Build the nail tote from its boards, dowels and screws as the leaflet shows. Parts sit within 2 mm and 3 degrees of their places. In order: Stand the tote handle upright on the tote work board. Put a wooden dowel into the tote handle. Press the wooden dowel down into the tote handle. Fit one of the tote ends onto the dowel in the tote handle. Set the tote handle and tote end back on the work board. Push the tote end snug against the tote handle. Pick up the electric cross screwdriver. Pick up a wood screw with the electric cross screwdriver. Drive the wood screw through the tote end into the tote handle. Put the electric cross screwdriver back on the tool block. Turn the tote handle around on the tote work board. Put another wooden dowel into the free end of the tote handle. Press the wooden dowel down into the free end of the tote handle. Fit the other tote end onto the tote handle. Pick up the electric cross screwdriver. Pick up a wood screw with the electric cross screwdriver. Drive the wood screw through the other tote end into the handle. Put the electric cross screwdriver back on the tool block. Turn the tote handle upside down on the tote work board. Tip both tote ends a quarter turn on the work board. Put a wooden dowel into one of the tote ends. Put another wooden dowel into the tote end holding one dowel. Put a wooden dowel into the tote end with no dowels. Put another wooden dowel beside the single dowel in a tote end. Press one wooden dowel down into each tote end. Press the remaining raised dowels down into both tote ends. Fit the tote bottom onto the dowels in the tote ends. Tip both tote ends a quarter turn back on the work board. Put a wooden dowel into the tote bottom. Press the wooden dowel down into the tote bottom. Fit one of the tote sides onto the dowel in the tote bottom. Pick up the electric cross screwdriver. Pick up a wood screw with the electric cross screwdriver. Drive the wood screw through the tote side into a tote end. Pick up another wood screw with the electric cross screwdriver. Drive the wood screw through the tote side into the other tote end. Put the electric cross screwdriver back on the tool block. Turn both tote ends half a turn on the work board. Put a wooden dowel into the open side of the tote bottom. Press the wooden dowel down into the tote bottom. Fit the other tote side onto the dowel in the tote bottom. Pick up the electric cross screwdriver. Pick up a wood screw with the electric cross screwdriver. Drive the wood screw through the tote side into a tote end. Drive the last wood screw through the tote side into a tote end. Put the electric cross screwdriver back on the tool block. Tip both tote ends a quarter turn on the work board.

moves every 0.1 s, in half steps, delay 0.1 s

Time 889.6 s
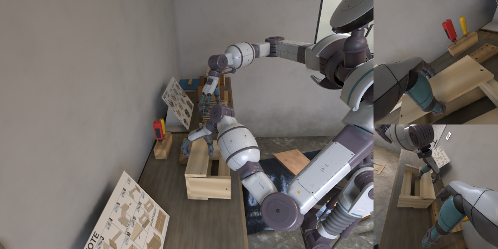C529 R523646558500600500437500422119t522487652i530628654m506631655e632591641 L501675492500600500599499484089t522496654i530387655m507386655e565662387

hold
hold
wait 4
Lt500469498m500511500
hold
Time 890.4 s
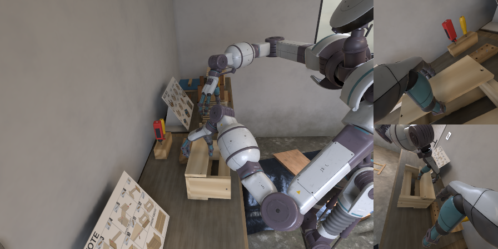C529 R523646558500600500437500422119t522487652i530628654m506631655e632591641 L501675492501600500599499484089t522496654i530387655m507386655e565662387

hold
hold
hold
hold
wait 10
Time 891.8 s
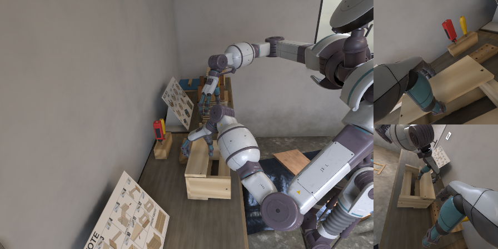C529 R523646558500600500437500422119t522487652i530628654m506631655e632591641 L501675492501600500599499484089t521496654i530387655m506386655e565662387

hold
hold
hold
hold
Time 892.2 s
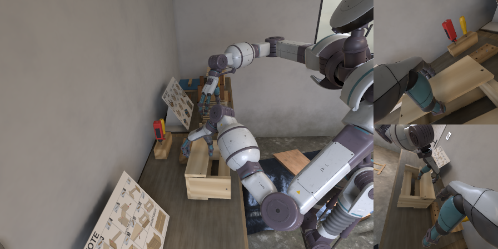C529 R523646558500600500437500422119t522487652i530628654m506631655e632591641 L501675492501600500599499484089t521496654i530387655m506386655e565662387

L500500500500498497500t502460496i499527499m500514499
L500506500t502458495i499528499m500515499
L500510500498498496500t502457495i499529499
L500516500
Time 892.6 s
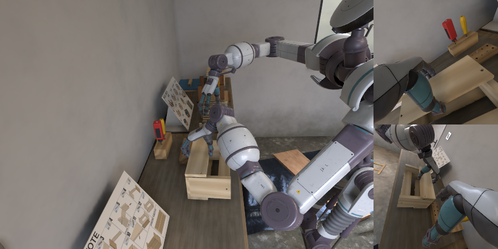C529 R523646558500600500437500422119t522487652i530628654m506631655e632591641 L501675492501600499599499485088t521496654i529387655m506386655e565662387

L498518499
L498522499499500494500
L498522499
L498524499
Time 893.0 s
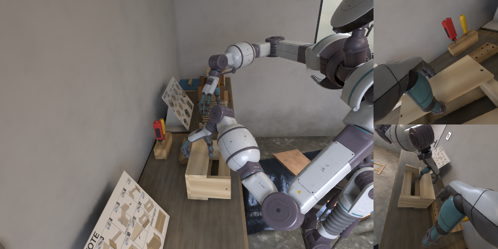C529 R523646558500600500437500422119t522487652i530628654m506631655e632591641 L501677492501600499599499485088t521496654i529387655m506387654e565663387

L498526499498500493500
L498526499t503456494i500529499m500514499
L498526499
L500528497
